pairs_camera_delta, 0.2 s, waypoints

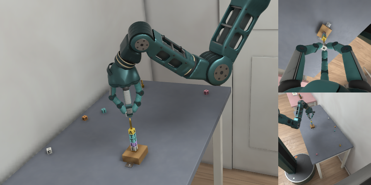R -30 54 972, 13 89 43, 91 7 -41, 16, tips 0 -16 152, 13 8 152, -14 8 152. Camera 644, -12 -89 -43

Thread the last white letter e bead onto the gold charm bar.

position x=+1 y=+9 z=+4 rotation rx=+0.0 ry=-0.1 rz=+0.0 grip=-15 thumb thumb_x=+0 thumb_y=+3 thumb_z=-1 index index_x=-6 index_y=-3 index_z=-3 middle middle_x=+7 middle_y=-2 middle_z=-3
